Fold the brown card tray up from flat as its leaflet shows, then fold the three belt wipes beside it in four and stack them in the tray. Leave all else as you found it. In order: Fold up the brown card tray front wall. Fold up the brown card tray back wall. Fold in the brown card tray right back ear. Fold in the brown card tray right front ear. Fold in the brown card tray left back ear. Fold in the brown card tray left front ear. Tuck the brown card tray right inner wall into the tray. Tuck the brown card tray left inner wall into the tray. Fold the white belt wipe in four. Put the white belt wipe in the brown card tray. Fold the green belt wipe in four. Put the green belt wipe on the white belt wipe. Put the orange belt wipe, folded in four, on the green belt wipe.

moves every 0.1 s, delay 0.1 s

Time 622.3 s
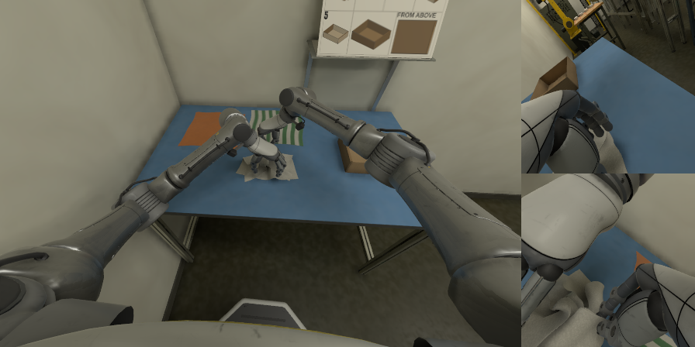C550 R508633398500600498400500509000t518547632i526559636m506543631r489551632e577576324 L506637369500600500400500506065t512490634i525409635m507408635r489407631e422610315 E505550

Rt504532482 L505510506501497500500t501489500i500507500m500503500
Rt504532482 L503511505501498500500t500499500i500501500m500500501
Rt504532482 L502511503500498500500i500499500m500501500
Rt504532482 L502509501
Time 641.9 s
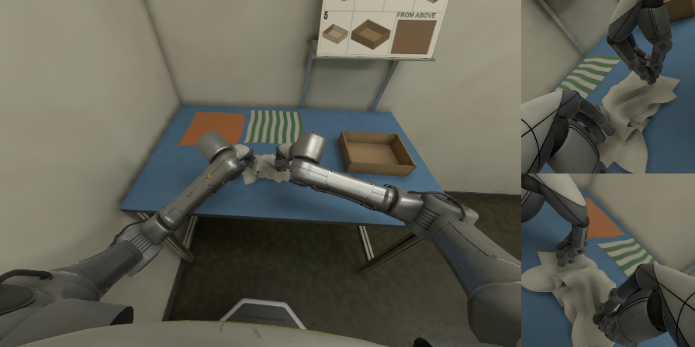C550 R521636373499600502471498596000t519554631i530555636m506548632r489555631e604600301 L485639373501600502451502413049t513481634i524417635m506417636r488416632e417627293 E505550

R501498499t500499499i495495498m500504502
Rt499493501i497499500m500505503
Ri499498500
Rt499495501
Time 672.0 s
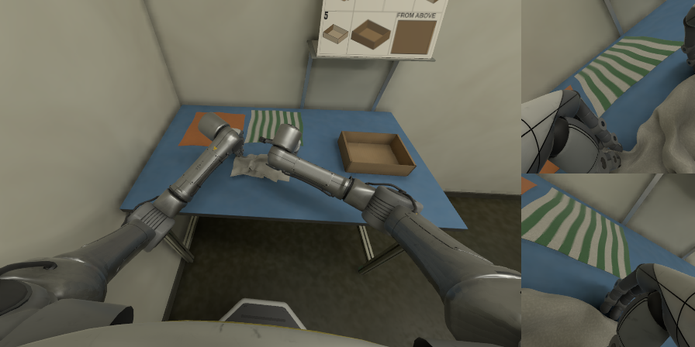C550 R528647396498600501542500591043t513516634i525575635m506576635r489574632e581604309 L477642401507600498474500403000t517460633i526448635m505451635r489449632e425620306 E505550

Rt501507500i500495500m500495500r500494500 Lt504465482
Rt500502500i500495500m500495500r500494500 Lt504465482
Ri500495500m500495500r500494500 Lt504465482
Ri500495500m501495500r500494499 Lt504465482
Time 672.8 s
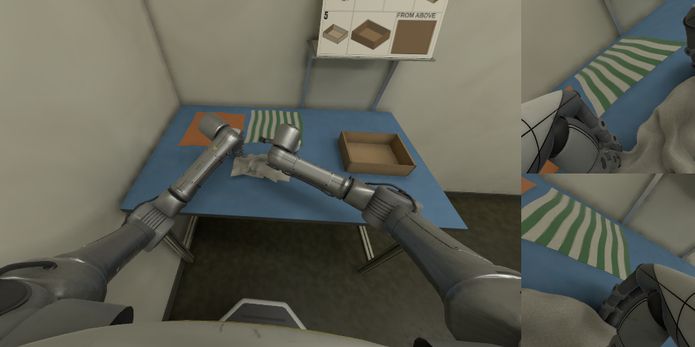C550 R528647396498600501542500591031t513516634i525563636m507564636r489559631e581604309 L477642401507600498474500403000t517460633i526448635m505451635r489449632e425620306 E505550

Ri500494500m500494500r500494500 Lt504465482
Ri500494500m500494500 Lt504465482
Ri500493499m500494500r500496500 Lt504465482
Ri500494498m500494499 Lt504465482
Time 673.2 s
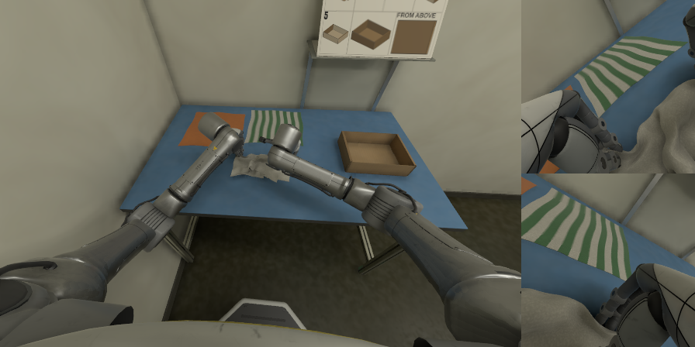C550 R528647396498600501542500591025t513515634i525557636m507557636r489553632e581604308 L477642401507600498474500403000t517460633i526448635m505451635r489449632e425620306 E505550

Rt502516499i498494498m499497499 Lt504465482
Rt504532494i497488495m499494496 Lt504465482
Rt505546486i495484491m499490494 Lt504465482
Rt505544484i495484491m499487494 Lt504465482
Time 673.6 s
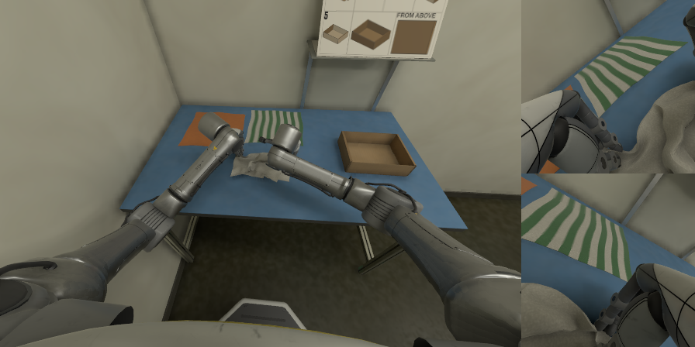C550 R528647396498600501542500591005t515528634i524545632m506553635r489551632e581604309 L477642401507600498474500403000t517460633i526448635m505451635r489449632e425620306 E505550

Rt504535486m499487494 Lt504465482
R502502500t504534485 Lt504465482
Rt503531486 L501498499t504465482
Rt503529486 Lt504465482
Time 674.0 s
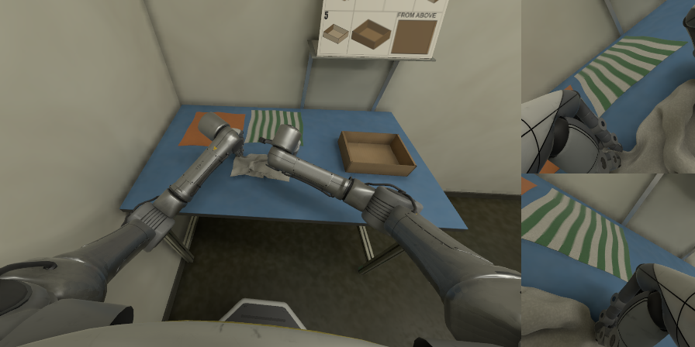C550 R528648396498600501542499591000t517540631i523547633m505547633r489551632e581604308 L477642401507600498474500403000t517460633i526448635m505451635r489449632e425619306 E505550

R501501500t503529487 Lt504465482
Rt503529486 Lt504465482
Rt503529486 Lt504465482
R502501500t503529486 Lt504465482
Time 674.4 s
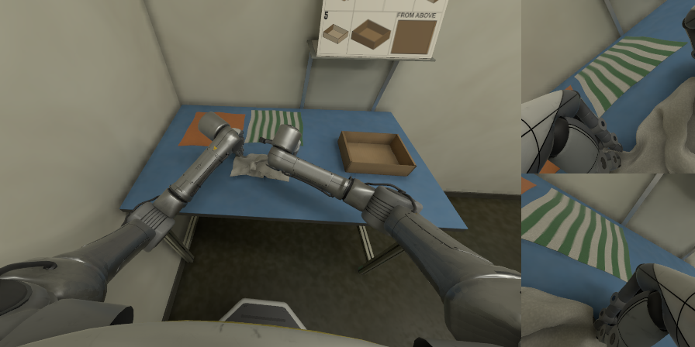C550 R528648397498600502542499591000t517542632i524549634m505545632r489551632e580604308 L477642401507600498474500403000t517460633i526448635m505451635r489449632e425619306 E505550

Rt503529486 Lt504465482
R502501501t503529486 Lt504465482
Rt503529486 Lt504465482
Rt503529486i494482490 Lt504465482
R502501500t503529486 Lt504465482
R502501501t503529486 Lt504465482
Rt503529485 Lt504465482
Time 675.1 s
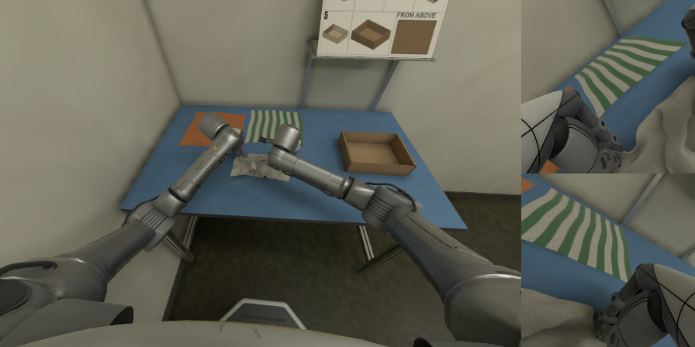C550 R528648397498600501542499591000t517542632i525548634m505545632r489551632e580604309 L477642401507600498474500403000t517460633i526448635m505451635r489449632e425619306 E505550

Rt503529485 Lt504465482
R502501500t503529486 Lt504465482
R502501501t503529486 Lt504465482
Rt503529486 Lt504465482
Rt503529485 Lt504465482
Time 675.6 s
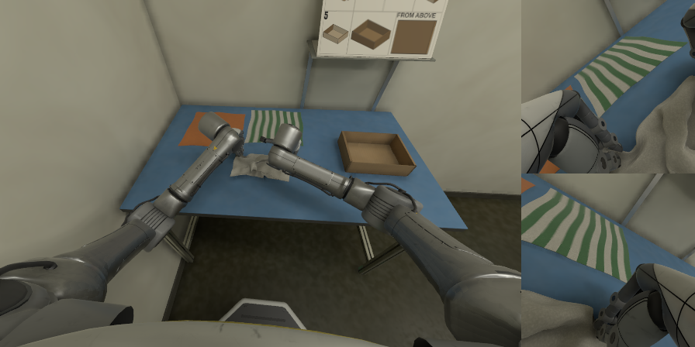C550 R529647398498600501542499591000t517542632i525548634m505545632r489551632e580604309 L477642401507600498474500403000t517460633i526448635m505451635r489449632e425619306 E505550

R501501501t503529485 Lt504465482
Rt503529485 Lt504465482
Rt503529485 Lt504465482
Rt503529485 Lt504465482
Rt503529485 Lt504465482
Rt503529485 Lt504465482
Rt503529485 Lt504465482
Rt503529485 Lt504465482
R501499499t503529485 Lt504465482
R501495499t503529485 Lt504465482
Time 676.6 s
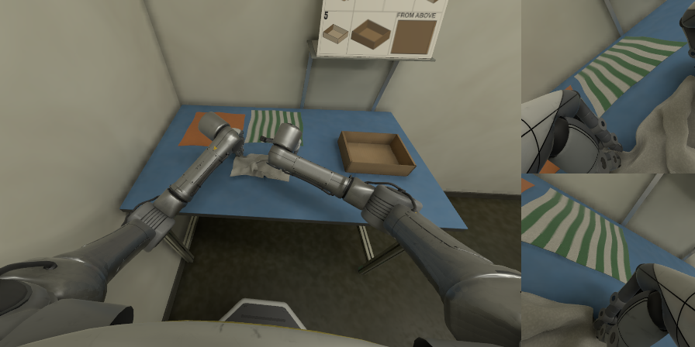C550 R529647398498600501542499591000t517542632i525548634m505545632r489551632e580604309 L477642401507600498474500403000t517460633i526448635m505451635r489449632e425619306 E505550

R502492499t503528486 Lt504465482
R502489499t503527486m500497498 Lt504465482
R502489499t503527486 Lt504465482
R501489499t503527486 Lt504465482
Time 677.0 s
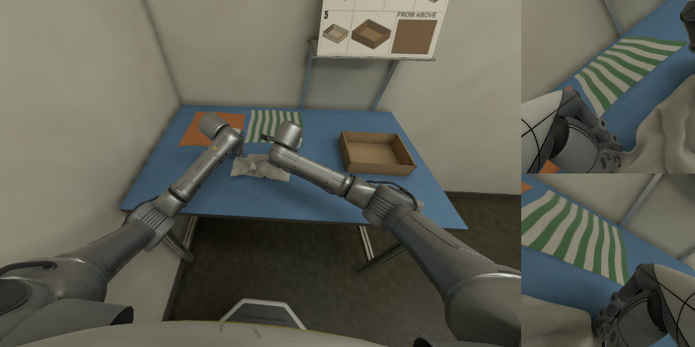C550 R529644398498600502542499591000t518544631i525550634m505542631r489551632e581602309 L477642401507600498474500403000t517460633i526448635m505451635r489449632e425619306 E505550

R501492499t503527486 Lt504465482
Rt503527486 Lt504465482
Rt503527486 Lt504465482
Rt503527486i494482490m500500499r500503500 Lt504465482
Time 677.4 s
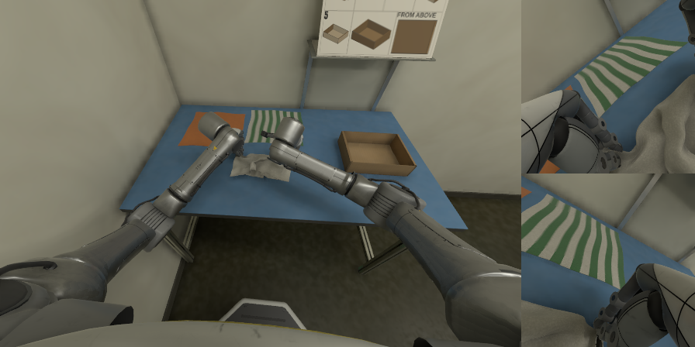C550 R530642398498600502542499591000t518544631i525550634m505542631r489551632e581602309 L477642401507600498474500403000t517460633i526448635m505451635r489449632e425619306 E505550

Rt503527486i495484491m500502499r500504500 Lt504465482
R500499498t504521489i496489493m500505500r500507500 L500499499t504465482
R499498497t500500498i501507500m500515504r500512501 Lt504465482
R498497497t496476502i504530503m501534506r500529501 L499499499t504465482
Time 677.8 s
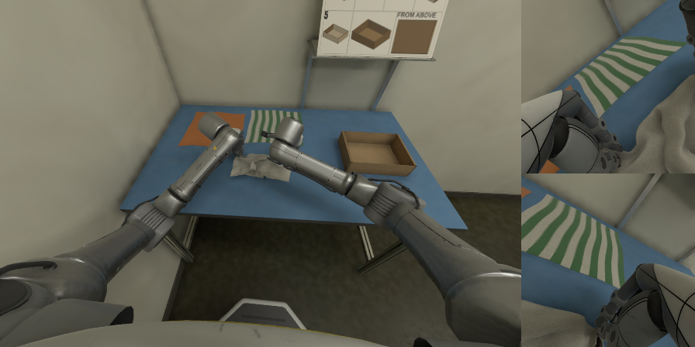C550 R529642397499600502542499591000t518546630i524555635m505548631r489559632e581602309 L477642401507600498474500403000t517460633i526448635m505451635r489449632e425619306 E505550

R497496496501499500500t494467503i502533502m501538506r500529500 L498499499500500499500t504465482
R496495495i500525500m501523501 L498499499500501499500t504465482
R496496495i498511498m500512499 L499498499t504465482e496496503
R496496495500499499500 L499498499t504465482
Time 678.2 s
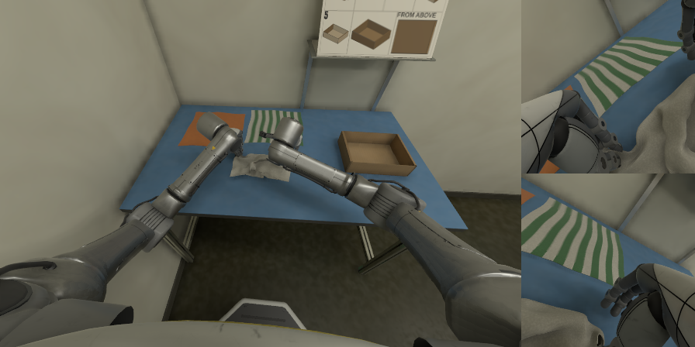C550 R528640396498600502542498591055t513514633i526587636m506584636r489588632e581602309 L477642401507600498473500404000t517460633i526448635m505451635r489449632e423619306 E505550

R496497495t500499501 L498499499500501499500t504465482
R496497495501500500500i500499500 L498499499t504465482
R496498494501500500500i500499500 L498498499t504465482
R496500494t500501500 L499498499499501499500t504465483
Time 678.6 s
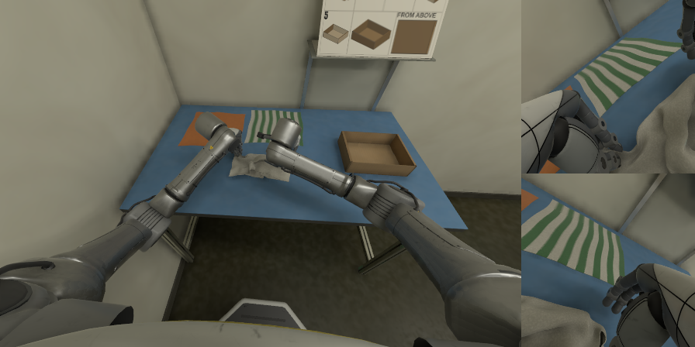C550 R526640394499600503541497591058t512513634i525588636m506588635r489588632e581603309 L476642401508600498472500404000t517460633i526448635m505451635r489449632e422619306 E505550

R496501494 L499499499t504465483
R496501495 L498499499t504465482
R496501495 L498499499t504465482
R497501495 L499498499500501499500t504465482
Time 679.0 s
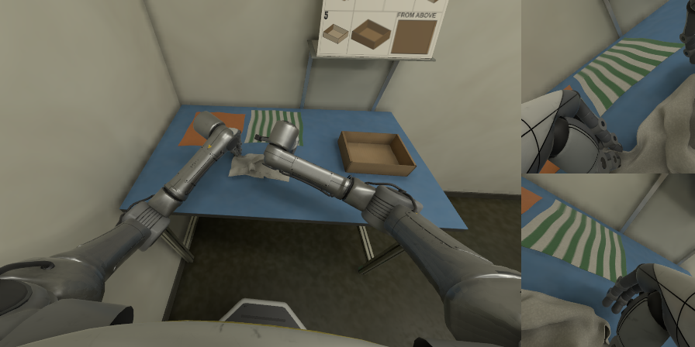C550 R524641392499600503541497591058t513514634i525588636m506588635r489588632e580604308 L475642401509600497471500404000t517460633i526448635m505451635r489449632e422619306 E505550

R498501496 L499498499t504465482
R499500497 Lt504465483
Lt504465483
R500499499 Lt504465482
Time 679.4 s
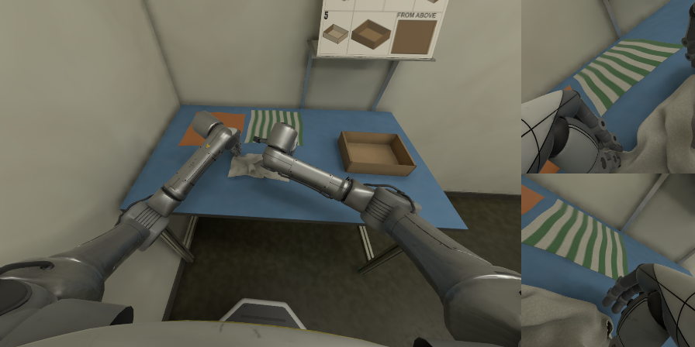C550 R523641391499600503541497591058t513514634i525588636m506588635r489588632e580605308 L475642401510599497471500404000t517460633i526448635m505451635r489449632e421619306 E505550

Lt504465482
Lt504465482
Lt504465482
Lt504465482
Lt504465482
Lt504465482
R501502500 Lt504465482
R501507502499500499500 Lt504465482
R500510503e496497503 Lt504465482
R500510501500500499500 Lt504465482
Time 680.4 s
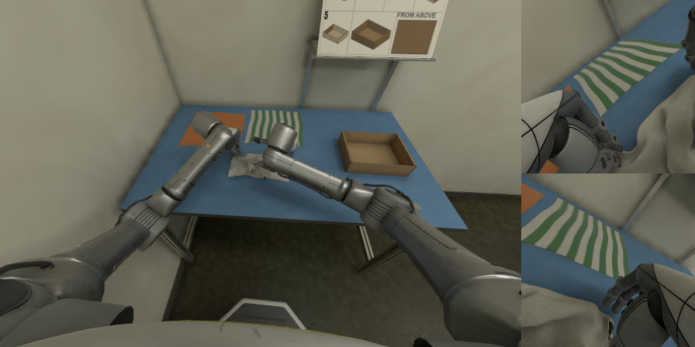C550 R523643392500600502541498591058t513514634i525588636m506588635r489588632e579604308 L475642401510599497471500404000t517460633i526448635m505451635r489449632e421618306 E505550

R501508499 Lt504465482
R501506498 L500499499t504465482
R500504499 Lt504465482
R500503499 Lt504465482
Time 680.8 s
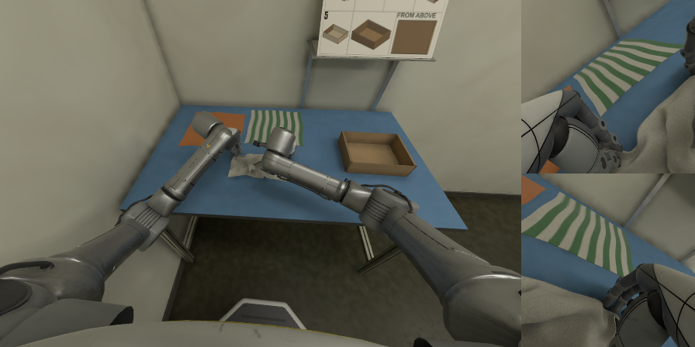C550 R524647393501600502541497591058t513514634i525588636m506588635r489588632e579605308 L475642401510599497471500404000t517460633i526448635m505451635r489449632e421619306 E505550

R500503499 Lt504465482
Lt504465482
Lt504465482
Lt504465482
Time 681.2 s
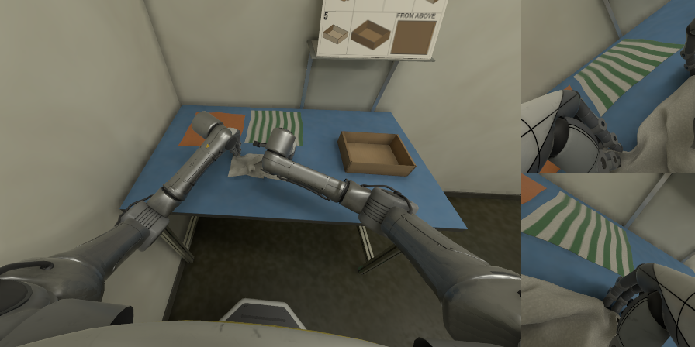C550 R524647393501600502541498591058t513514634i525588636m506588635r489588632e578605308 L475642402510599497471500404000t517460633i526448635m505451635r489449632e421619306 E505550

Lt504465482
Rt501503500i500496500m500497500r500496500 Lt504465482
R500502499t501505500i500495500m500495500r500495500 Lt504465482
R501502500i500495500m500495500r500495500 Lt504465482
R501502501i500494500m500495500r500494500 Lt504465482
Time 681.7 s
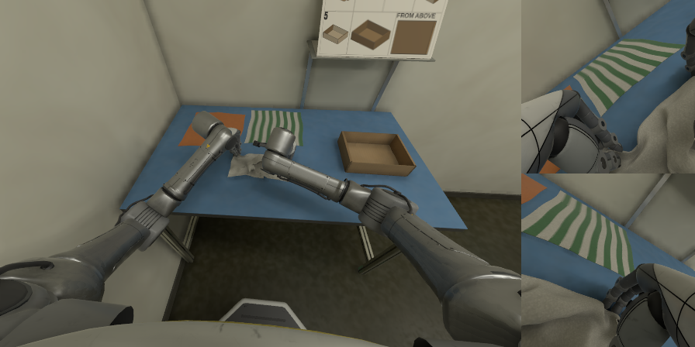C550 R524647393501600502541498591053t513514634i525583636m506583635r489583632e578605308 L475642402510599497471500404000t517460633i526448635m505451635r489449632e421619306 E505550

R501502501t500501500i500494500m500495500r500494500 Lt504465482
R501502501i500494500m500495500r500494500 Lt504465482
R501502502i500494500m500495500r500494500 Lt504465482
R502502502t500502500i500494500m500495500r500494500 Lt504465482
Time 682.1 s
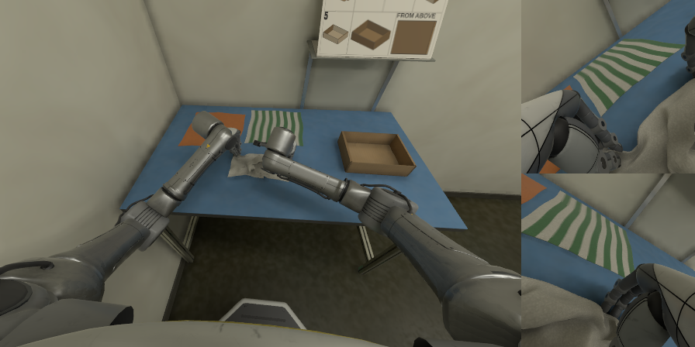C550 R524647394501600502541498591049t512511634i525576636m506577635r489576632e578605309 L475642402510599497471500404000t517460633i526448635m505451635r489449632e421619306 E505550

Ri500494500m500495500r500494500 Lt504465482
R502502501i500494500m500495500r500494500 Lt504465482
R502502501i500494500m500495500r500494500 Lt504465482
R502502501i500494500m500495500r500494500 Lt504465482
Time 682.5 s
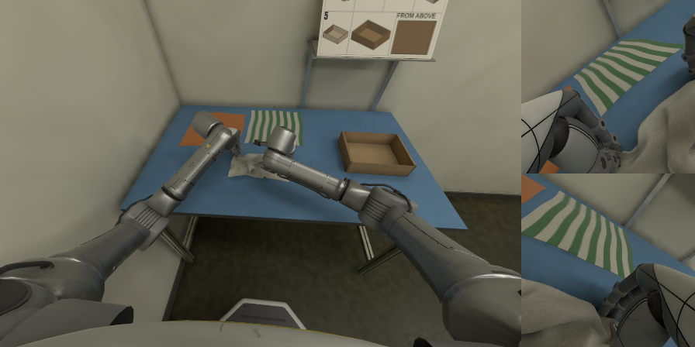C550 R524647395501600502541498591044t512509634i525568636m506571635r489568632e578605309 L475642402510599497471500404000t517460633i526448635m505451635r489449632e421619306 E505550

R502502501i500493500m500495500r500494499 Lt504465482
R502502501i500493500m500495500r500494499 Lt504465482
R502502501t501505500i500493499m500495500r500494500 Lt504465482
R502502501i499493499m500495500 Lt504465482
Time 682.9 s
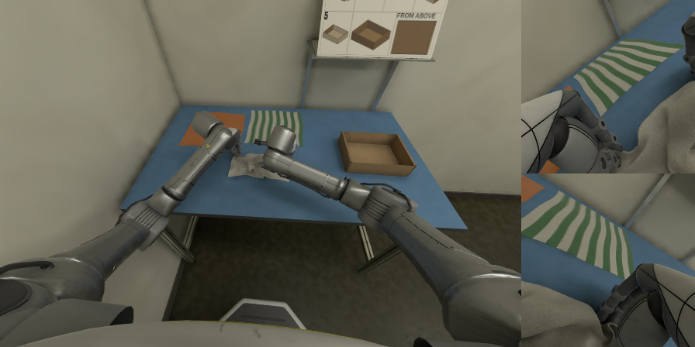C550 R525647395501600502541498591037t512508634i525560636m506564635r489560631e578604309 L475642402510599497471500404000t517460633i526448635m505451635r489449632e421619306 E505550

R502502501i499494500m500495500r500495500 Lt504465482
R502502501i500495500m501495500r500494500 Lt504465482
R502502501i500495499m501495500 Lt504465482
R502502501m500495500r500496500 Lt504465482
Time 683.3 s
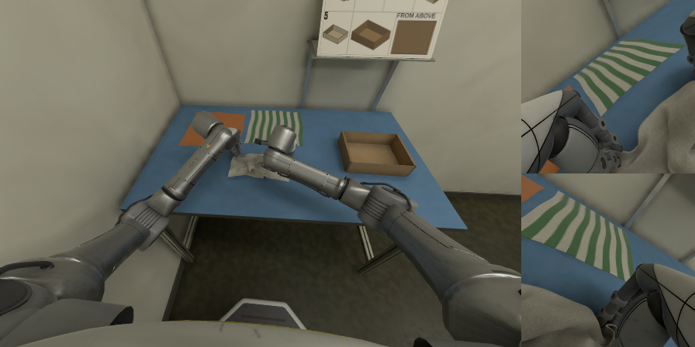C550 R525647396501600502541498591031t512508634i525553635m507558636r489554632e578604309 L475642402510599497471500404000t517460633i526448635m505451635r489449632e421619306 E505550

R502502501m500494499 Lt504465482
R502502501t502511501m500499500 Lt504465482
R502502501t503526498i498492497m500496498 Lt504465482
R502502501t504541493i495484493m499492496 Lt504465482
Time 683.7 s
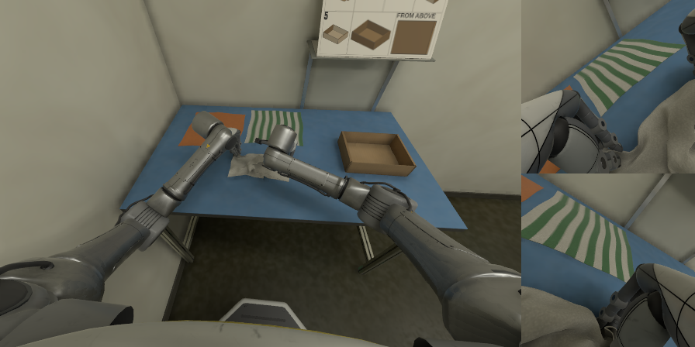C550 R525647397501600502541498591022t512513634i524549634m507553635r489552632e578604309 L475642402510599497471500404000t517460633i526448635m505451635r489449632e421619306 E505550

R502502501t506549486i494481490m499487494 Lt504465482
R502502501t504536486m499490495 Lt504465482
Rt504536486 Lt504465482
Rt504536486 Lt504465482
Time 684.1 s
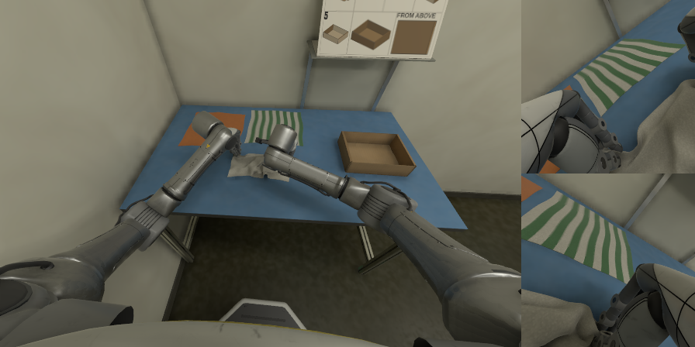C550 R525647397501600502541498591001t515529633i523545632m505548633r489551631e578604309 L475642402510599497471500404000t517460633i526448635m505451635r489449632e421618306 E505550

Rt504536486 Lt504465482
Rt504536486 Lt504465482
Rt504536485 Lt504465482
R502499499500499500500t504536485 L501497499501499501500t504465482
R503494497501497500500t504536485 L501493497501498501500t504465482
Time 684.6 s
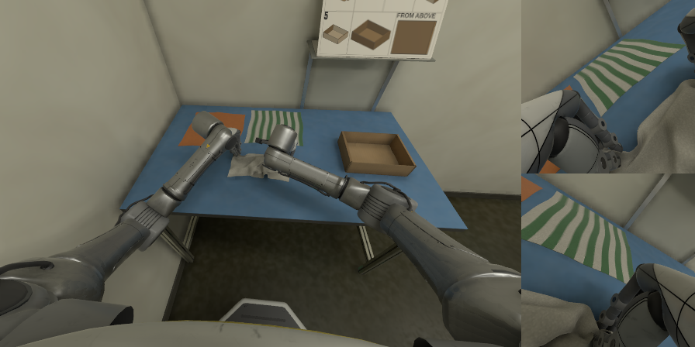C550 R525647397501600502541498591001t515530633i523546633m505548633r489551631e578604309 L475642402510599497471500404000t517460633i526448635m505451635r489449632e421619306 E505550

R504487496501494500500t504536485m500491495 L501488495502496502500t504465482
R506481494501492500500t504536485 L501483494503494502500t504465482
R507477493500491500500t504536485 L502480493503494502500t504465482
R507477494500491500500t504536485e519489502 L502480493502495503500t504465482
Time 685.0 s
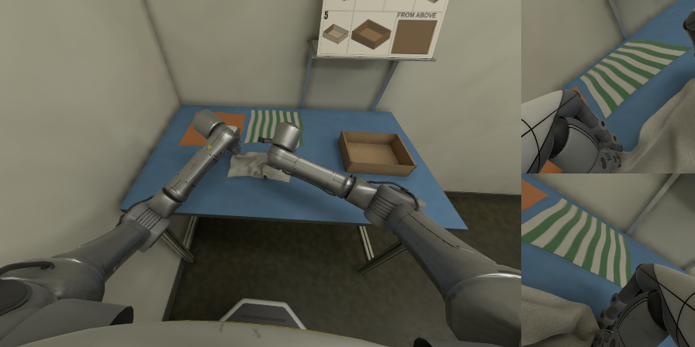C550 R527642396501600503532497595001t515531633i523546633m506549634r489551631e585602308 L475636400508600501478503403000t517460633i526448635m505451635r489449632e422619305 E505550

R506478494501492500500t504536485 L503481493502496502500t504465482
R507478493501494499500t504536485 L504482493502497501500t504465482
R507478492501495499500t504536485 L504482492502498501500t504465482
R507478492502496500500t504536485 L505482492502498501500t504465482
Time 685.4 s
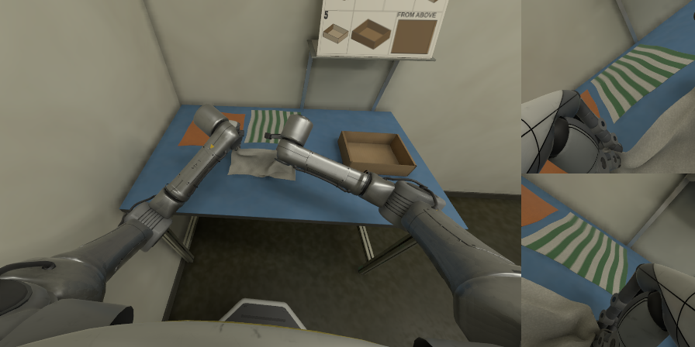C550 R530632393501600505521495598001t515531633i524546633m506549634r489551631e592598308 L476628397505600505483506402000t517460633i526448635m505451634r489449632e423619306 E505550

R508478492502497500500t504536485 L505482492502498501500t504465482
R508479492502498500500t504536485 L506481493502498501500t504465482
R507479492502497500500t504536485 L505481493502498501500t504465482
R507479492502497500500t504536485e513490500 L505482493502498501500t504465482
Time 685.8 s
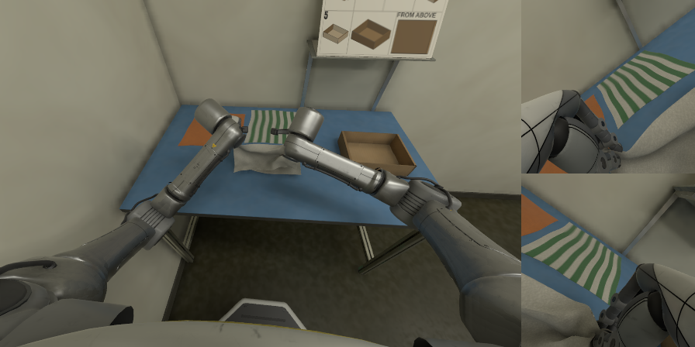C550 R533623390501600508517492598001t515531633i524546633m506549634r489551631e597596307 L478621395504600508486509401000t517460633i526448635m505451634r489449632e425618307 E505550

R508479492502497499500t504536485e512489500 L505482492502498501500t504465482
R508478492502497499500t504536485 L505481492502498501500t504465482
R507478491502497500500t504536485 L504482492502498501500t504465482
R507479491501497500500t504536485 L505482493502498501500t504465482
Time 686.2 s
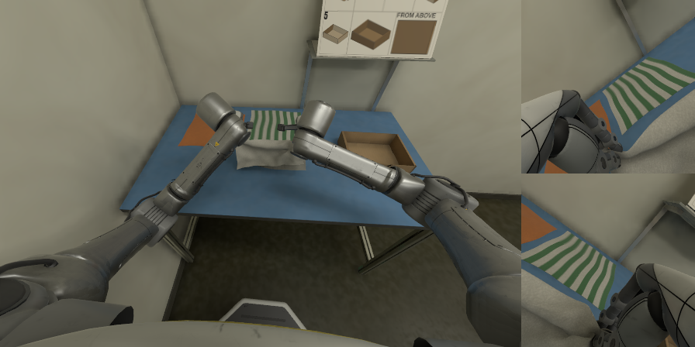C550 R536614387501599512512488599000t515531633i524546633m506549634r489551631e603593306 L480613392503599512489512401000t517460633i526448635m505451634r489449632e427617309 E505550

R507482493501497499500t504536485 L505484494502498501500t504465482
R505486495501498499500t504536485 L503488495t504465482
R503491496t504536485 L501493496t504465482
R501495498t504536485 Lt504465482
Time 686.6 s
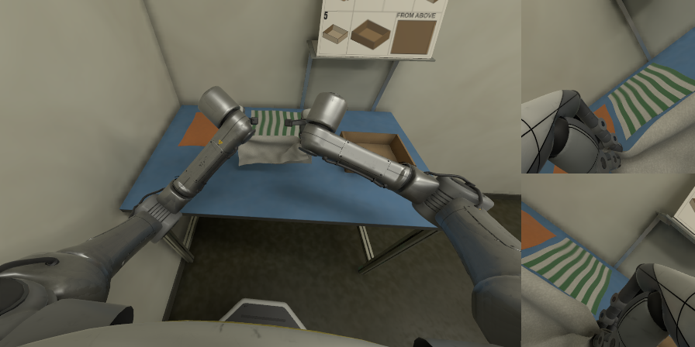C550 R538608385501599514509486599000t515531633i524546633m506549634r489551631e606591306 L482608390501599514491514401000t517460633i526448635m505451634r489449632e429616311 E505550

Rt504536485 Lt504465482
Rt504536485 Lt504465482
Rt504536485 Lt504465482
Rt504536485 L499499499t504465482
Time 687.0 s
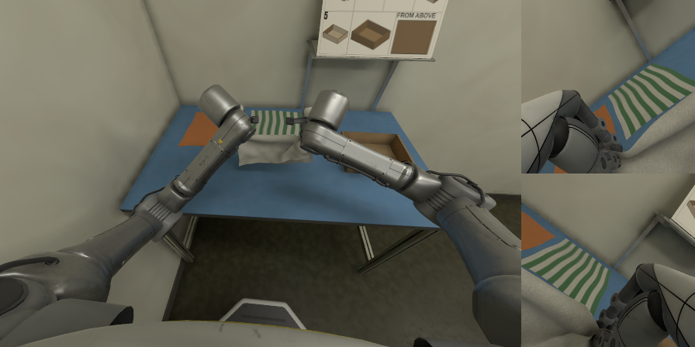C550 R539607385501599514509486599000t515531633i524547633m506549634r489551631e606590306 L482607389501599514491514401000t517460633i526448635m505451634r489449632e430616311 E505550

Rt504536485 Lt504465482
Rt504536485 Lt504465482
Rt504536485 Lt504465482
Rt504536485 Lt504465482
